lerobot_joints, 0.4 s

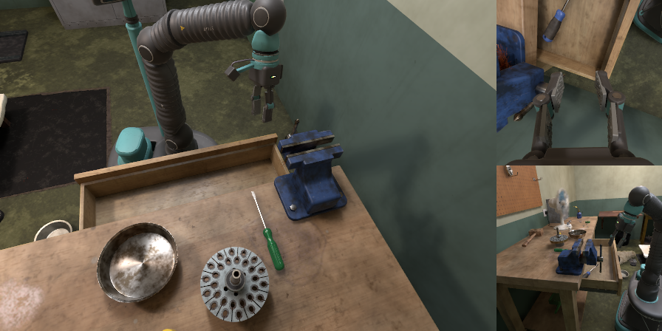R joints 24 -6 75 -17 101 -61, 377 -212 980, 4 -33 -94, -53 79 -30, 40. Torso joints 141. Camera 309 -717 1480, 5 55 -83, 100 1 7
{"j1.pos": 23.7, "j2.pos": -6.4, "j3.pos": 74.6, "j4.pos": -17.0, "j5.pos": 100.9, "j6.pos": -61.1, "grip.pos": 42, "t1.pos": 140.9}

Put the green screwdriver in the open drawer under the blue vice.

{"j1.pos": 29.0, "j2.pos": -9.1, "j3.pos": 75.6, "j4.pos": -22.6, "j5.pos": 93.5, "j6.pos": -81.4, "grip.pos": 42, "t1.pos": 140.9}
